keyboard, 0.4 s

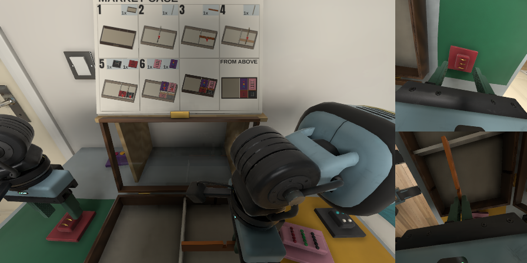R 80 329 122, 0 100 0, -1 0 100, 5. L -322 345 190, -1 100 0, -100 -1 5, 60. Base. Head 0 32. Camera 414, 0 53 85, 100 0 0

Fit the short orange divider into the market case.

R> f5 w1 x5
